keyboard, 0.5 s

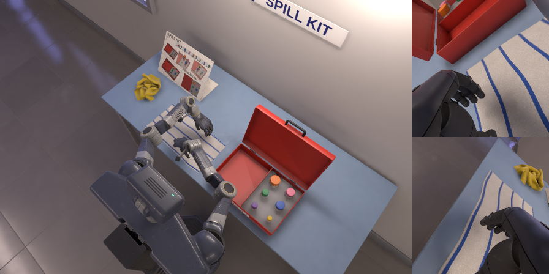R -207 1524 690, 0 100 0, -72 0 69, 96, tips 15 -9 124, 21 104 125, 4 104 125, -12 105 121, -28 100 104. L -82 1523 820, 0 100 0, -77 0 64, 52, tips 15 -13 124, 21 -80 125, 4 -81 125, -12 -81 122, -27 -83 109. Base. Camera 2393, -4 89 46, 100 4 0

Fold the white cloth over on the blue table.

R> a2 f21 s5 q1 x37 thumb 0 10 0 index 0 -16 0 middle 0 -16 0 ring 0 -16 0 little 0 -10 3 L> d7 f20 s1
